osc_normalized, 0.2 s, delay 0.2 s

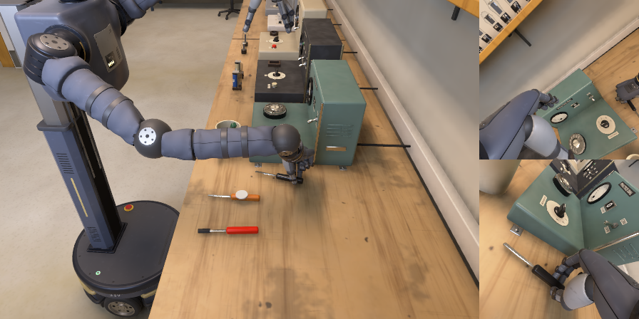R 699 -248 21, 17 -4 -99, 27 96 0, 11, tips 15 35 124, 23 61 125, 7 61 125, -10 40 63, -21 39 57. L 603 -39 380, 0 0 -100, -100 0 0, 96, tips 15 12 123, 21 -106 124, 4 -106 125, -13 -107 122, -28 -104 102. Camera 606 -1004 655, -7 79 -60, 100 8 -1

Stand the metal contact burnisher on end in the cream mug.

[-0.033, 0.024, 0.196, -0.068, -0.104, -0.039, 1.00, 0.000, 0.000, 0.000, 0.000, 0.000, 0.000, 0.000, 0.000, 0.000, 0.001, 0.000, -0.009, -0.003, -0.005, -0.006, 0.000, 0.000, 0.000, 0.000, 0.000, 0.000, -1.00, 0.000, 0.000, 0.000, 0.000, 0.000, 0.000, 0.000, 0.000, 0.000, 0.000, 0.000, 0.000, 0.000, 0.000, 0.000]
